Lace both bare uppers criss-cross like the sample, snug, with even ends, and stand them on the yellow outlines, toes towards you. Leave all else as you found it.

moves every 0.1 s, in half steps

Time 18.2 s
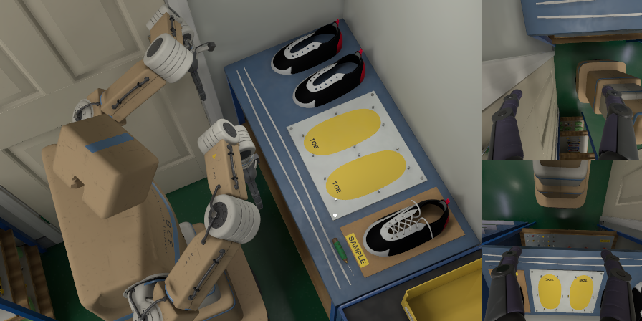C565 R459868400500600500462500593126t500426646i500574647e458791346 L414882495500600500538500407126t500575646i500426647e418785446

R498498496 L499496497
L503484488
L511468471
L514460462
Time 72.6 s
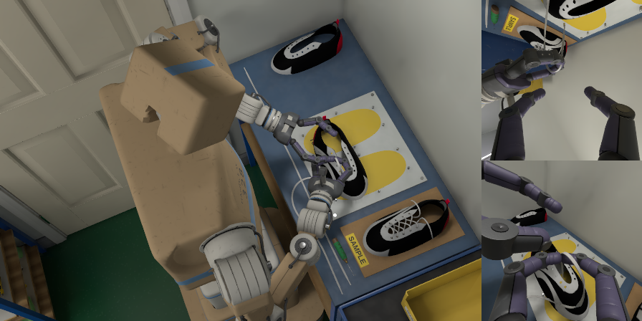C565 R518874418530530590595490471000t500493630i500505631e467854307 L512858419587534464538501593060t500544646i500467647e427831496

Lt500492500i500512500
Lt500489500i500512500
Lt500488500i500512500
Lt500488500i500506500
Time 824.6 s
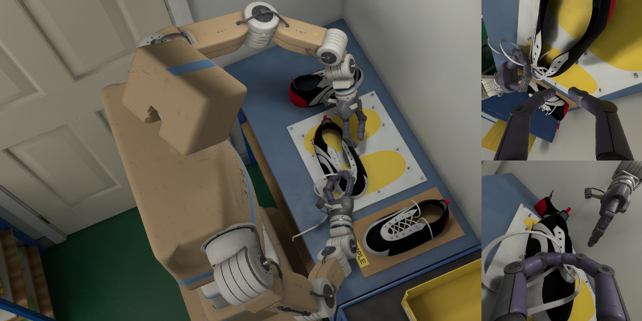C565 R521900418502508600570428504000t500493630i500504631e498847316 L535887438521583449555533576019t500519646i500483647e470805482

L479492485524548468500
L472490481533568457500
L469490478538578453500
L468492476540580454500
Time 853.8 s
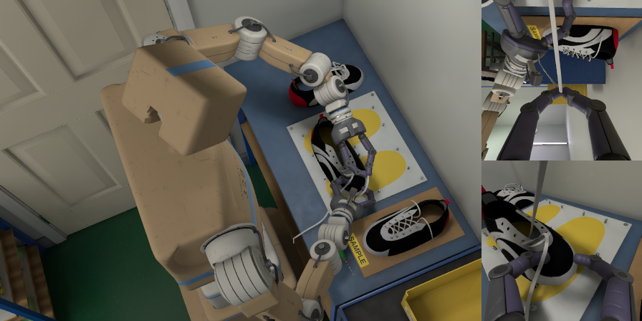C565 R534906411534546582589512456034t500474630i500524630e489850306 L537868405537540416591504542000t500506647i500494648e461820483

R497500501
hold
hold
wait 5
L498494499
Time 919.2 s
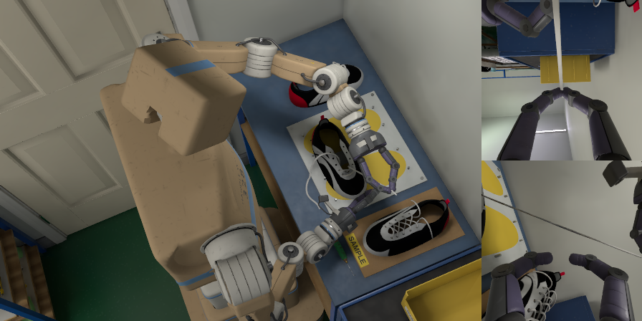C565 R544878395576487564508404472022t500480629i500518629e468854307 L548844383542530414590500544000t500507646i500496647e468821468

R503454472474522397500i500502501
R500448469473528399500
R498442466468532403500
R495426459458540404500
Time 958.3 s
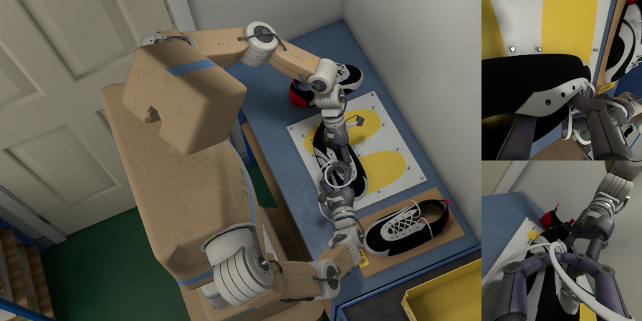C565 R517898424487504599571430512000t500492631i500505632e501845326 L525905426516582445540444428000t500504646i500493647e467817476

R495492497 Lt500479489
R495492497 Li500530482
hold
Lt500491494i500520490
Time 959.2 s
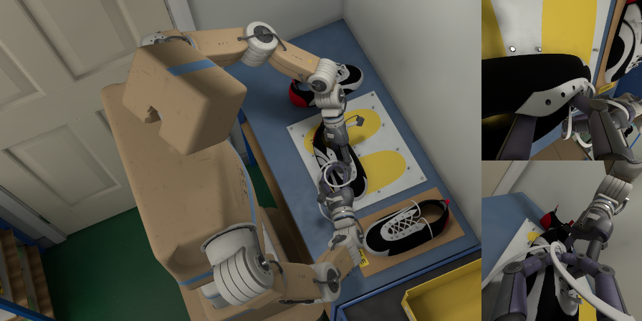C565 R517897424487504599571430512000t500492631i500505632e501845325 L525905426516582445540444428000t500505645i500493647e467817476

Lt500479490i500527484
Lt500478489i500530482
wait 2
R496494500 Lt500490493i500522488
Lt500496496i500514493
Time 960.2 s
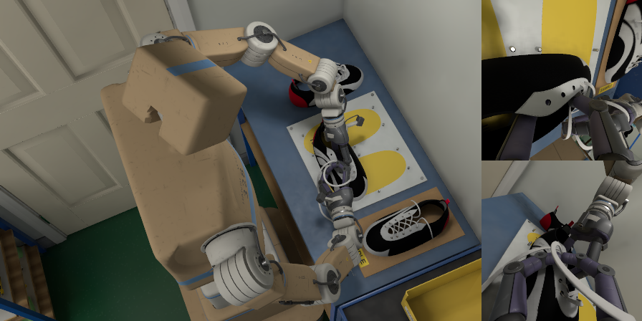C565 R516896424487504599571430512000t500492631i500505632e501845324 L525905426516582445540444428000t500506645i500493647e467817476

Lt500479490i500527484
Lt500479489i500530482
hold
Lt500480489
Lt500488492i500525486
Lt500494496i500517492
Lt500498497i500512494
Lt500507499i500500498
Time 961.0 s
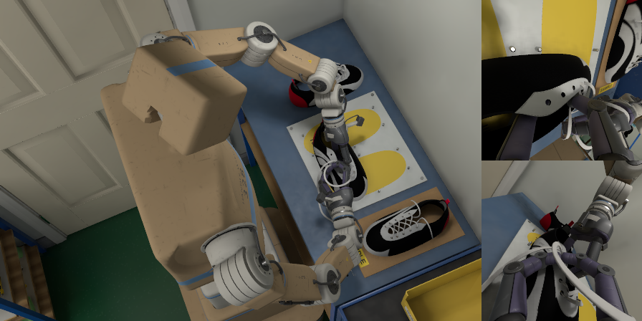C565 R516897424487504599571430512000t500492631i500505632e501845324 L525905426516582445540444428000t500505645i500493647e467817476

Lt500515500i500488500
Lt500515501i500485501
Lt500510501i500488501
Lt500504501
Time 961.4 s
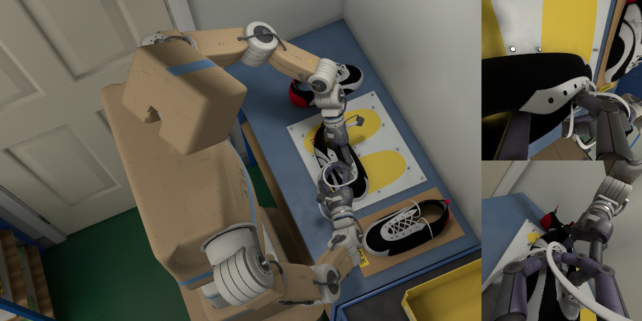C565 R516897424487504599571430512000t500492631i500505632e501845324 L525905426516582445540444428022t500520645i500482647e467817476

Li500499500
Lt500500501
Lt500499500
L496496502501500498500i500501500
L493494507502500492500t500499500
L489492514506502487500
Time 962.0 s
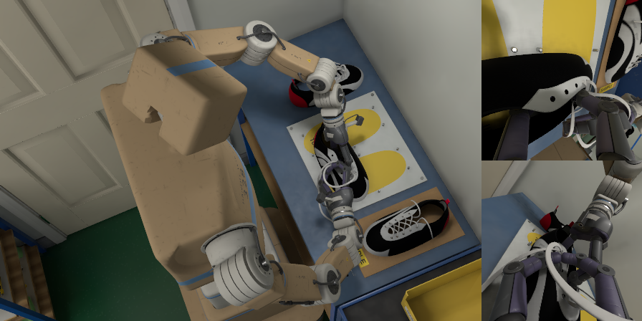C565 R516897424487504599571430512000t500492631i500505632e501845324 L525905426518582446539444427022t500520646i500481647e466817478

L487488518507502485500t500499500i500501500
L487488520509502489500
L486488522512502496500
L486488522514502499500
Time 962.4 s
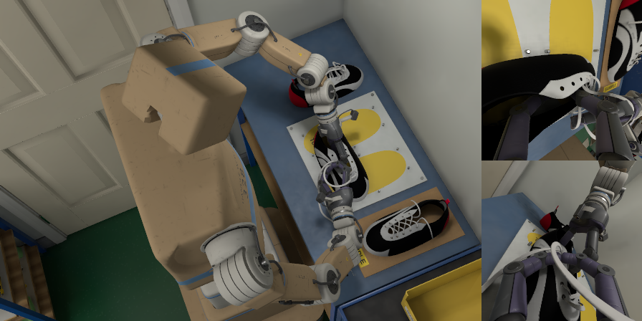C565 R516897424487504599571430512000t500492631i500505632e501845324 L523904430524583450534445424021t500519646i500482647e462816484

L487486525515500502500
L487484525516500505500
R499498497 L486482522515500509500
R501498494 L488478516514500508500
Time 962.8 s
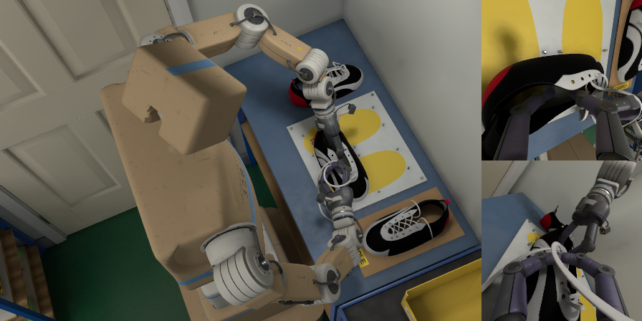C565 R516897424487504599571430512000t500492631i500505632e501845324 L520901436521590461535456418020t500519646i500482647e463812487

R504500493 L492470509514498508500
R506502490 L495462504513498510500
R504502493 L498456499510498511500
R501500494 L500456496508498510500
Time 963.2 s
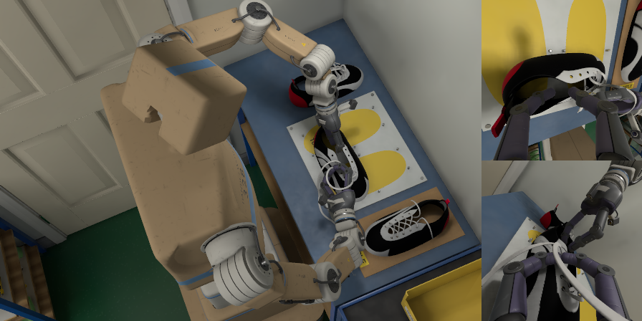C565 R518898422487504599571430512000t500492631i500505632e501845325 L519894438516594469539465415020t500519646i500482647e466807486

L499468495505498508500
L498482496
hold
hold
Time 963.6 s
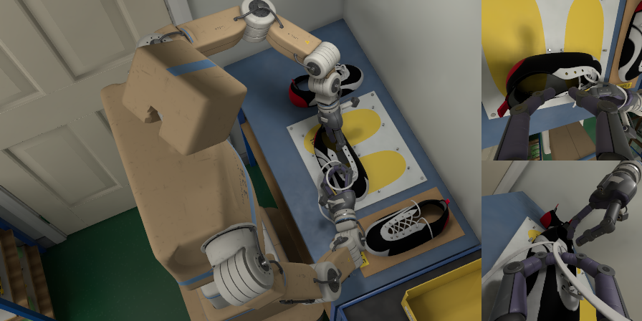C565 R518898422487504599571430512000t500492631i500505632e501845325 L519890438513595471541468414020t500519646i500482647e468804485

hold
R500496496
R504496493
R505496491
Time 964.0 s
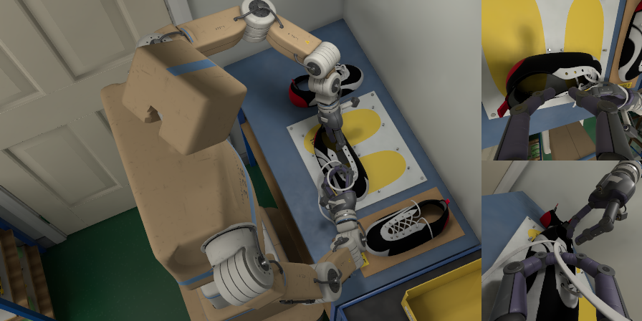C565 R519898421487504599571430512000t500492631i500505632e501845324 L519890438513595471541468414020t500519646i500482647e468804485

R502498492
R500498496
hold
hold
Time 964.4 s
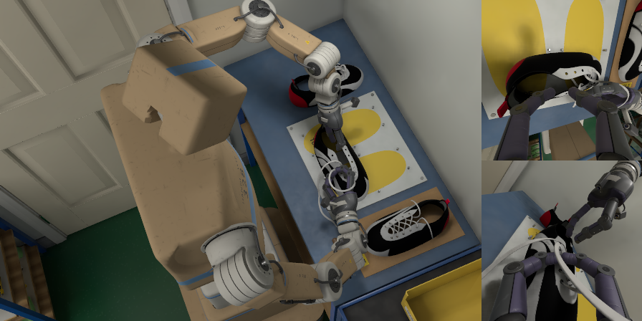C565 R519898421487504599571430512000t500492631i500505632e501845325 L519890438513595471541468414020t500519646i500482647e468804485

hold
hold
L497498501494476506500
L499496502487452513500
L500496504480432521500
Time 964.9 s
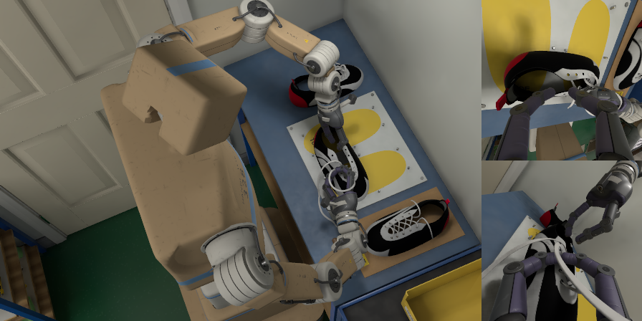C565 R519898421487504599571430512000t500492631i500505632e501845325 L520890438514594468560467428020t500519646i500482647e467805486

L500496504478422524500
L499496502478424524500
L499496502482432522500
L499496502489456514500
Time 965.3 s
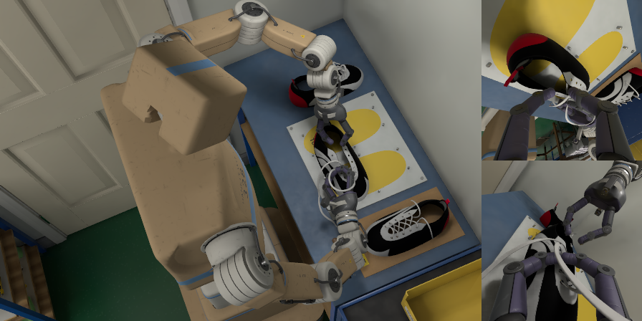C565 R519898421487504599571430512000t500492631i500505632e501845325 L520890439516591463592473471020t500519646i500482647e463810488

L498498499494478506500
hold
hold
hold
R494498499
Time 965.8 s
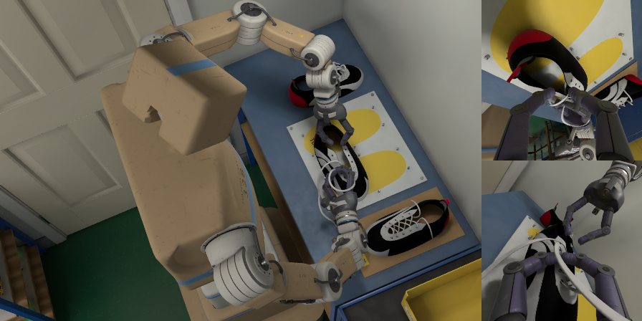C565 R519898421487504599571430512000t500492631i500505632e501845325 L520890439517591462594473477020t500519646i500482647e462811488

R492498498
R492498498
hold
hold
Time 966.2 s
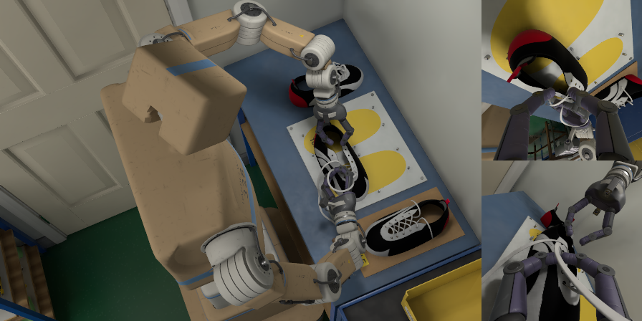C565 R518898421487504599571430512000t500492631i500505632e501845324 L520890439517591462594473477020t500519646i500482647e462811488

hold
L498496499
L498496499504512498500
L498496496511534490500
L500496493516556482500
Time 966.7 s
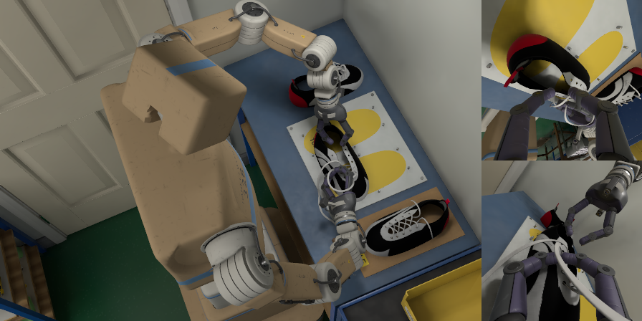C565 R518898421487504599571430512000t500492631i500505632e501845324 L520890438515592464587470461020t500519646i500482647e463810488

L499494490521574478500
L499496490524578477500
L500496493521574478500
L499496495515554483500
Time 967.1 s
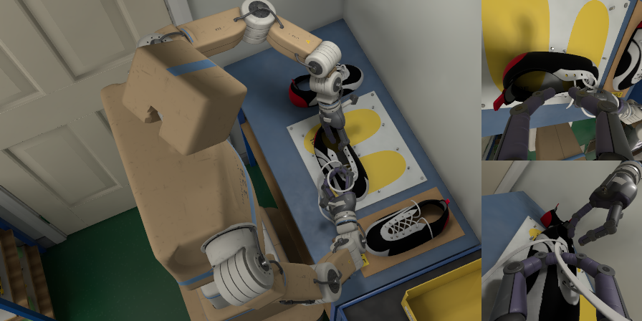C565 R518898421487504599571430512000t500492631i500505632e501845324 L520890437513595470551468420020t500519646i500482647e468805485

L498494496509530489500
hold
L498498499
L498498499500500500500
hold
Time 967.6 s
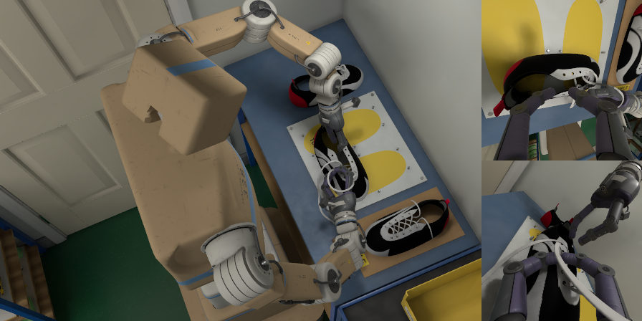C565 R518898421487504599571430512000t500492631i500505632e501845324 L520890437513595471543468415020t500519646i500482647e469804484

hold
hold
L498510499498504499500t500498500i500503499
L499524497498510496500t500494498i500511496
L500534496495514492500t500498500i500504499
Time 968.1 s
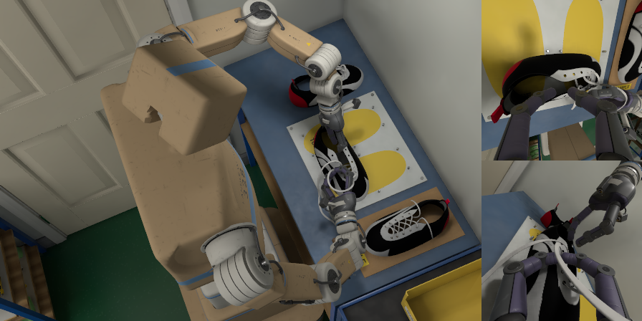C565 R518898421487504599571430512000t500492631i500505632e501845324 L520892437513594470540467414015t500517645i500485646e469805484

L501536494494514491500t500493498i500510497
L501530494489514491500t500502501i500496502
L502526489485512491500t500502501i500495502
L505518489480508487500
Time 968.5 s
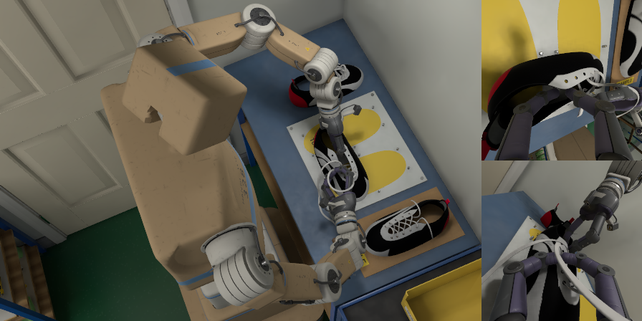C565 R518898421487504599571430512000t500492631i500505632e501845324 L521898435515592463530460413008t500514645i500489645e467809483

L505510484473506486500
L506504483470504484500
L507502481470504484500
L507502481473504486500
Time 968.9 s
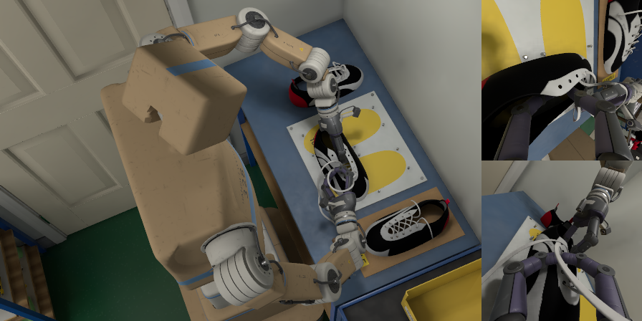C565 R518898421487504599571430512000t500492631i500505632e501845324 L523901431522580444521440423016t500516646i500484646e462815485

L507500481478502489500
L506502483485500493500
L505504484492500498500
L505506484
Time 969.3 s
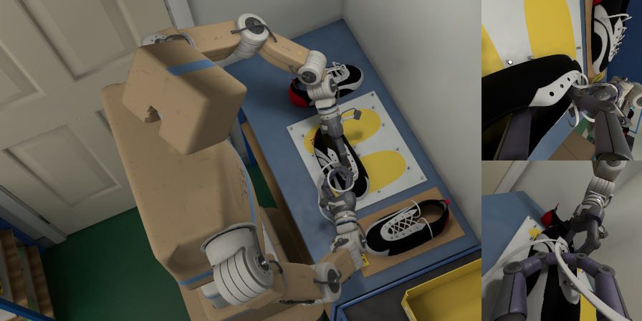C565 R518898421487504599571430512000t500492631i500505632e501845324 L525902428525572435517431430016t500516646i500484647e462819483

L504506486
L501504491499500502500
L498502499500500504500
L496500500499500506500
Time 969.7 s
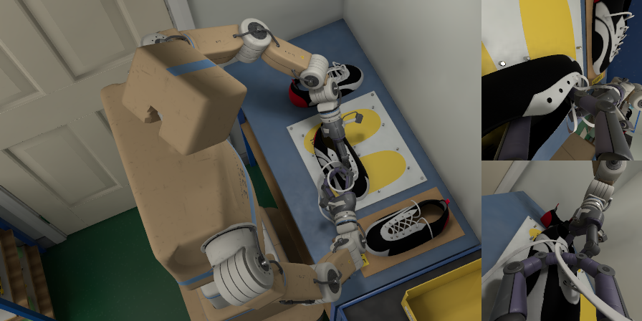C565 R518898421487504599571430512000t500492631i500505632e501845324 L526903426523572434518431430016t500516646i500484647e463819480

hold
hold
hold
Lt500495500i500505500
hold
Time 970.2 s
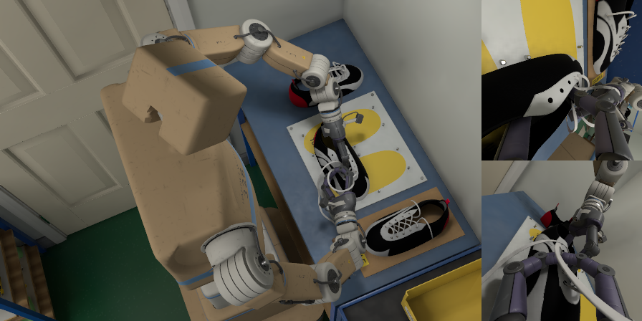C565 R518898421487504599571430512000t500492631i500505632e501845324 L525903426522572434519430431014t500515646i500485647e464819479

Lt500495500i500505500
Lt500495500i500505500
Lt500495500i500505500
Lt500495500i500505500
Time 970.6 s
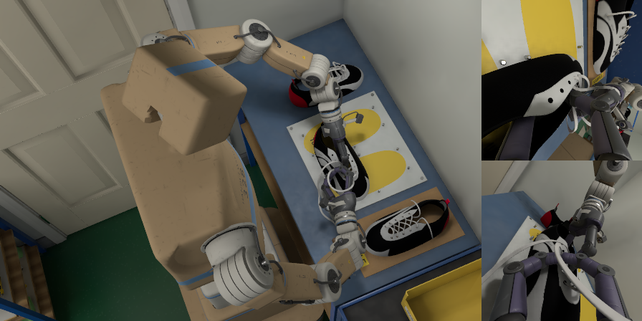C565 R518898421487504599571430512000t500492631i500505632e501845324 L525903426522572434519430431001t500509646i500491647e464819479

Lt500495500i500505500
Lt500495500i500506500
Lt500494500i500506500
Lt500497499i500504498
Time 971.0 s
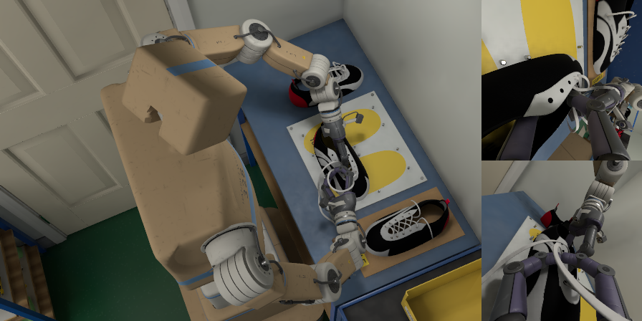C565 R518898421487504599571430512000t500492631i500505632e501845324 L525903426522572434519430431000t500505647i500493648e464819479

Lt500491496i500514494
Lt500485492i500523488
Lt500482490i500527485
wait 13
L500498500
L500500500
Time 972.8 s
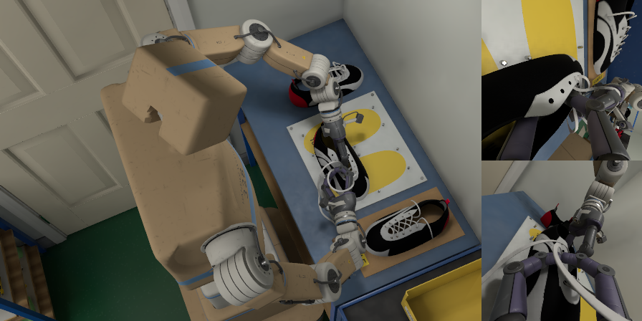C565 R518898421487504599571430512000t500492631i500505632e501845324 L526904426522572434519431431000t500504647i500494648e464819479

hold
hold
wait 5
R497496498
R495494497
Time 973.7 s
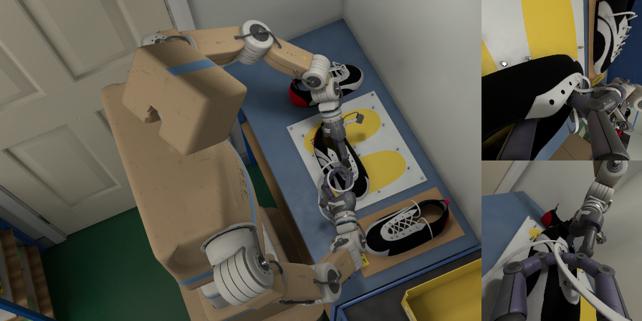C565 R518898421487504599571430512000t500492631i500505632e501845324 L526904426522572434519430431000t500504647i500494648e464819479

hold
hold
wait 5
R495494497
R494492494
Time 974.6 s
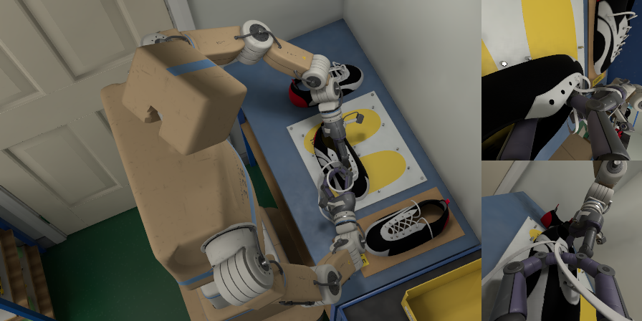C565 R518898420487504599571430512000t500492631i500505632e501845323 L526904426522572434519430431000t500504647i500494648e464819479

hold
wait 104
Lt500483491
Lt500491494i500517490
Lt500503498i500502496
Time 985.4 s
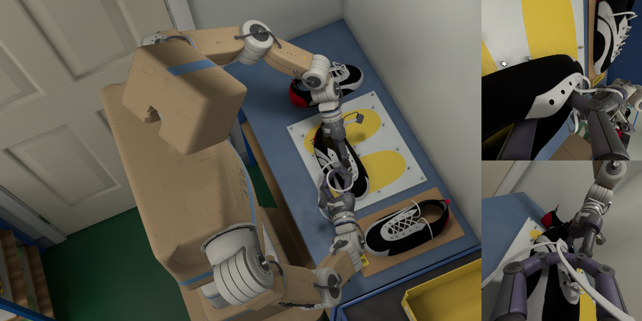C565 R517897420487504599571430512000t500492631i500505632e501845321 L526904426522572434519430431000t500504646i500494648e464819479

Lt500511500i500492499
Lt500510500i500491500
hold
hold
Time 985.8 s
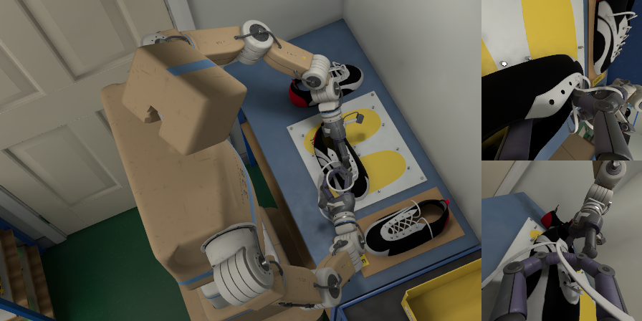C565 R517897420487504599571430512000t500492631i500505632e501845321 L526904426522572434519430431012t500515646i500486647e464819479

Li500498500
hold
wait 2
R500498500 L497496501
R501500503
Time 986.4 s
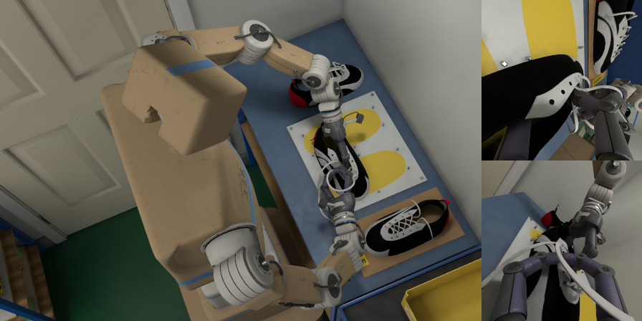C565 R518898420487504599571430512000t500492631i500505632e501845322 L526904426522572434519430431014t500516646i500485647e464819479

R502502504 L496494500
R502500504 L496494500
hold
R497498501
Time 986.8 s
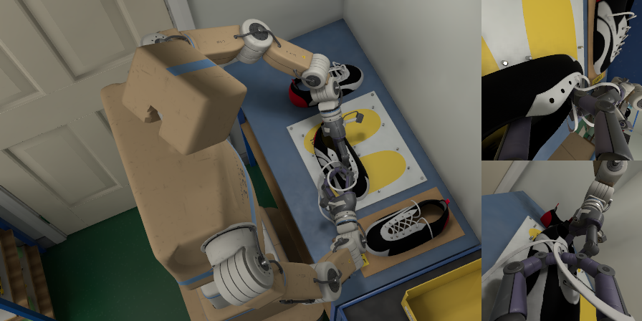C565 R518898421487504599571430512000t500492631i500505632e501845325 L526903427522572434519430431014t500516646i500485647e464819479

hold
hold
hold
L496496500
L495494501t500495500i500506500
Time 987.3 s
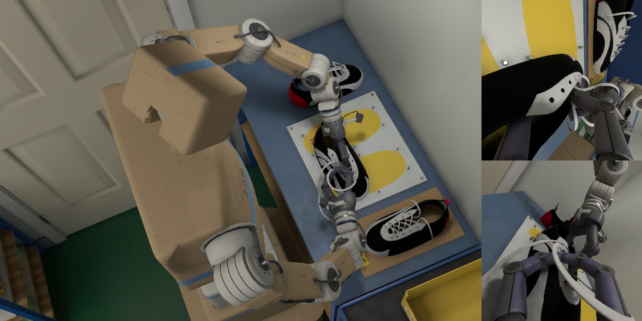C565 R518898421487504599571430512000t500492631i500505632e501845325 L525903427522572434519430431014t500515646i500485647e464819480

L496494502
Lt500495500
Lt500495500i500506500
Lt500495500i500506500
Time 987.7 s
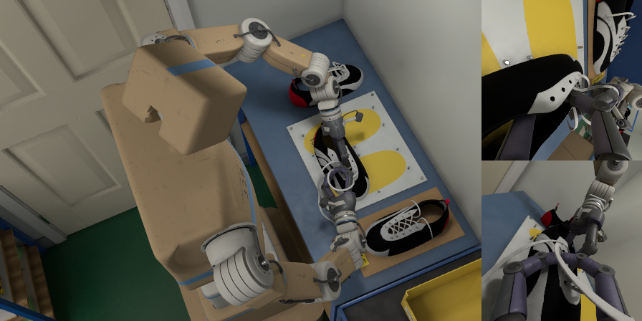C565 R518898421487504599571430512000t500492631i500505632e501845325 L525903427522572434519430431003t500510646i500491647e464819480

Lt500495500i500506500
Lt500495500i500507499
Lt500494499i500508499
Lt500497499i500505498
Lt500491495i500514493
Lt500484492i500522488
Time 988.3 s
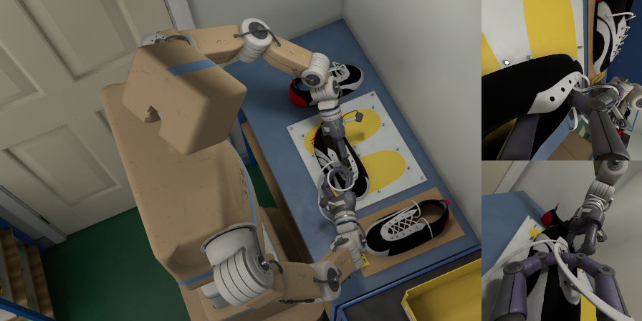C565 R518898421487504599571430512000t500492631i500505632e501845325 L525903427522572434519430431000t500507647i500494648e464819480

Lt500482491i500527485
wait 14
L498498499
L500498500
L499498502
hold
